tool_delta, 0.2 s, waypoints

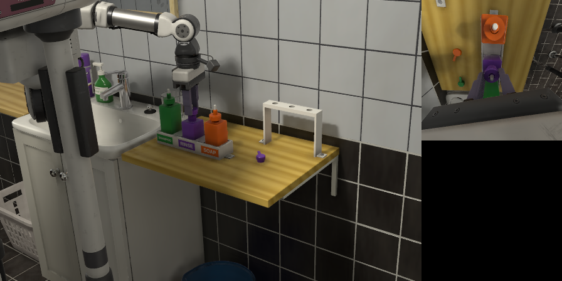R -81 528 1493, 0 100 0, -39 0 -92, 31. Base. Camera 1363, -2 39 92, 100 5 0

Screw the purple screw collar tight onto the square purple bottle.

R499501510500500500469 B500500500
